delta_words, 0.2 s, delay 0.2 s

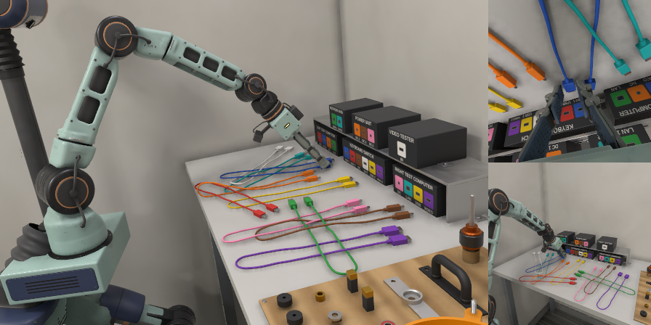R 155 416 1194, 59 81 7, -11 0 99, 26. Base. Camera 444, -4 32 95, 99 14 0

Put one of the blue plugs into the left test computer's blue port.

R right 2 down 4 close 26 B500500500
